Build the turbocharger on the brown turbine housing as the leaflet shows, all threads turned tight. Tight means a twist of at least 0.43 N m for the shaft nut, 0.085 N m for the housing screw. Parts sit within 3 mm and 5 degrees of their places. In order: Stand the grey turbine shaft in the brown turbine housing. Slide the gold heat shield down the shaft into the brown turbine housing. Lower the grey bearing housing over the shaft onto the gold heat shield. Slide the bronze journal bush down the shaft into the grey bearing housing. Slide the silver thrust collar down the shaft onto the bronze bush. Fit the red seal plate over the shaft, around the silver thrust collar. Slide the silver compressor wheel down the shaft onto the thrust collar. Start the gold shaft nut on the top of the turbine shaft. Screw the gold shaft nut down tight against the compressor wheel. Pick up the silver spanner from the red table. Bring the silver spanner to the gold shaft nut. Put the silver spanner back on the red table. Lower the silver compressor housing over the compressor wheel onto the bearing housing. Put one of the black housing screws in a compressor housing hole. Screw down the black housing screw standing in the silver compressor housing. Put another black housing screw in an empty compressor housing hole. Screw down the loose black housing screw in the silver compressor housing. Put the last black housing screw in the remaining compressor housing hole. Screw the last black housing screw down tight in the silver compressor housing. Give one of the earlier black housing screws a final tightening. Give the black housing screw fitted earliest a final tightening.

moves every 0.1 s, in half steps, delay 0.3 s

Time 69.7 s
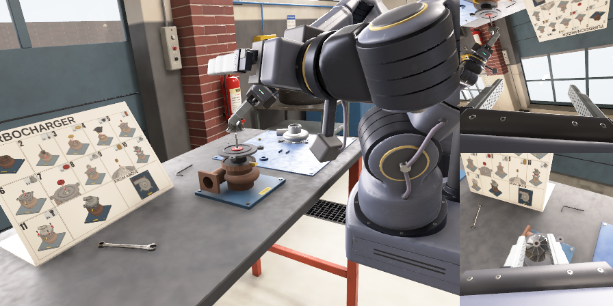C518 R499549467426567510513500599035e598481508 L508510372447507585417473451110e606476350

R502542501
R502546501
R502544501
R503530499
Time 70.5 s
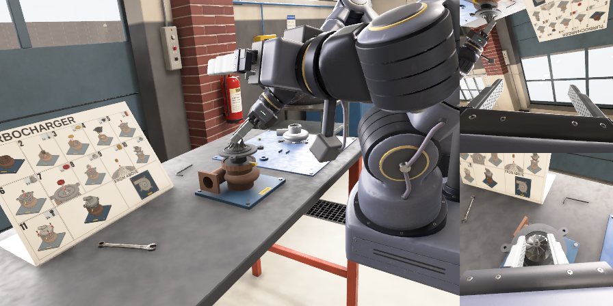C518 R499562467426567510513500599035e592486510 L508510372447507585417473451110e606476350

hold
hold
hold
hold
hold
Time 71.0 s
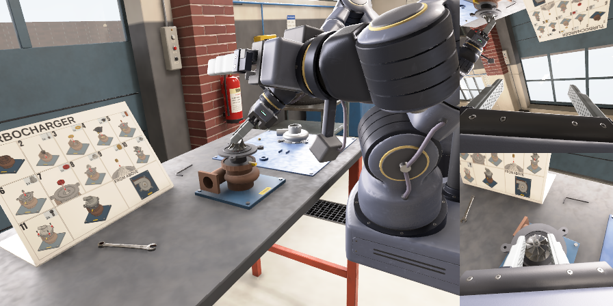C518 R499562467426567510513500599050e592486510 L508510372447507585417473451110e606476350

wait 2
R503470503
R504442510503496499476
R508428532509480495500e564476514
R514440556513466490500
R517466579517456490500e573514554
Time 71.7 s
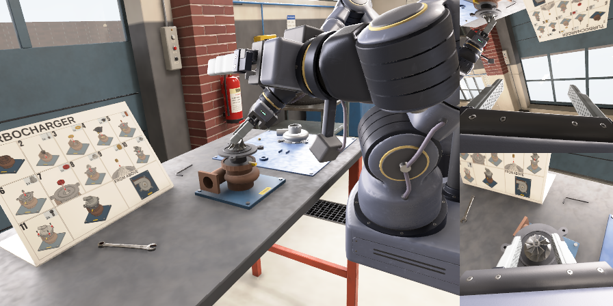C518 R499558468426567510513500599050e596483509 L508510372447507585417473451110e606476350

R518496586520450489500e556542569
R520520593522446488500e544566581
R521526595523444486500e534578579
R523528596525442487500e526586574
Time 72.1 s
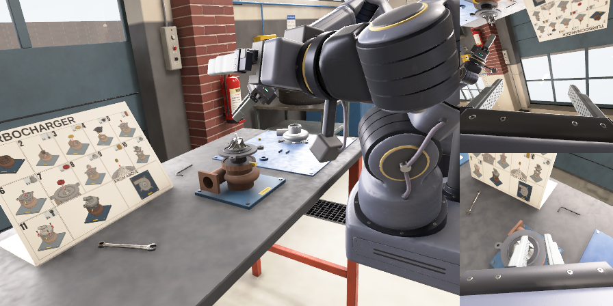C518 R502548479430571499488490599026e609485519 L508510372447507585417473451110e606476350

R523530601525440487500
R523530601525440487500
R525530606526438485500
R526528604528438486500
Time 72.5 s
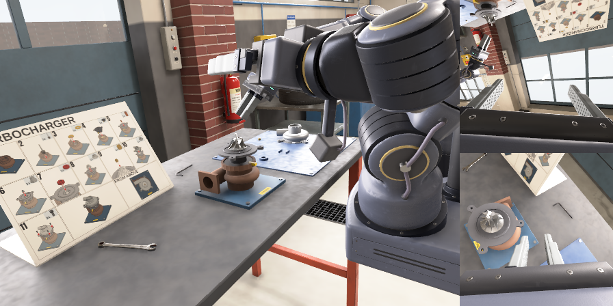C518 R506554499440579485451478584026e615502534 L508510372447507585417473451110e606476350

R527530607528438486500
R525530606528440486500
R524530608526440485500
R524528608526440485500
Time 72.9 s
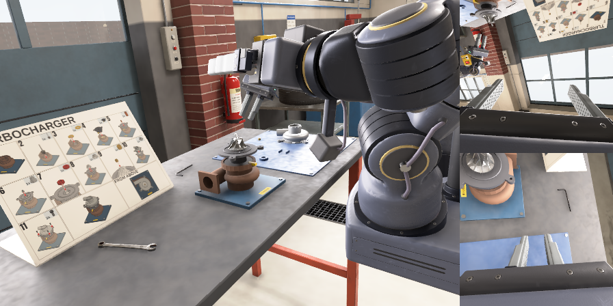C518 R511560521457587477419473552026e613515540 L508510372447507585417473451110e606476350

R525528606528440486500
R525528610528440486500
R525526612528440486500
R524530610528440486500
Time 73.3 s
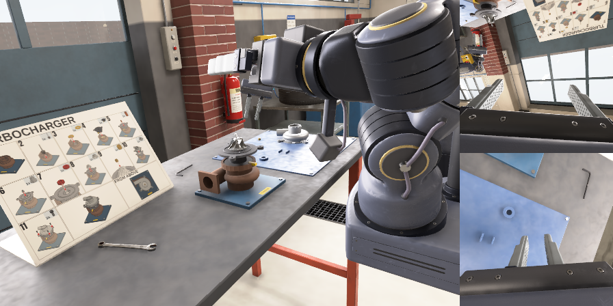C518 R516566543475594478403477509026e605521539 L508510372447507585417473451110e606476350

R523538611528442486500
R520552597525448487500
R514572575522460490500
R509578551516472494500
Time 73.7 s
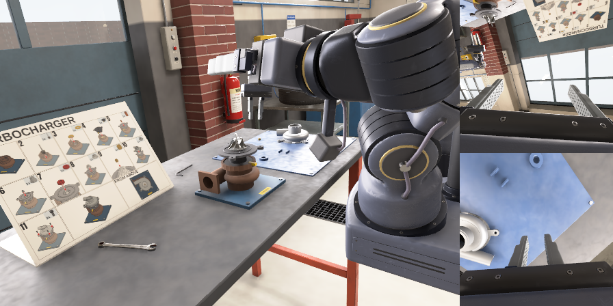C518 R521573565492599488407488465026e592525535 L508510372447507585417473451110e606476350

R504570528510486498500
R501546509
R502522501
hold
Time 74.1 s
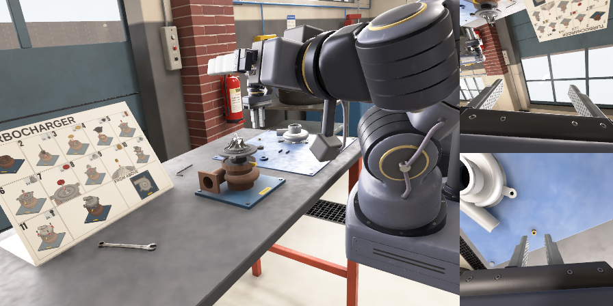C518 R523587579500600498419499442026e586533534 L508510372447507585417473451110e606476350

hold
hold
hold
hold
